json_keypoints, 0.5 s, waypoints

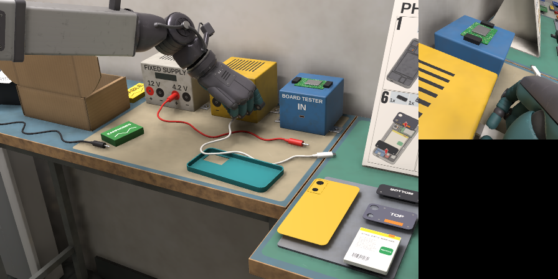R 716 -354 27, 37 6 -92, -4 -100 -9, 0, tips 17 35 105, 19 59 104, 7 32 70, -8 29 64, -17 31 57. Base. Camera -192 -838 505, 75 47 -46, 50 -86 -8
{"arm": {"points": [671.5, -361.6, 138.1, 716.8, -344.0, 28.0, 716.0, -363.9, 26.3], "thumb": [17.5, 35.3, 105.1], "index": [19.5, 58.7, 103.7], "middle": [6.9, 32.5, 69.8], "ring": [-8.1, 29.2, 64.5], "little": [-17.2, 30.9, 56.6]}, "base": [0.0, 0.0, 0.000]}

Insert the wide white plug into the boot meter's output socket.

{"arm": {"points": [668.8, -361.8, 137.2, 714.2, -344.1, 27.1, 713.3, -364.1, 25.3], "thumb": [16.8, 40.3, 100.0], "index": [19.6, 52.7, 100.8], "middle": [6.8, 32.5, 69.7], "ring": [-8.3, 29.4, 62.9], "little": [-16.7, 30.9, 57.2]}}
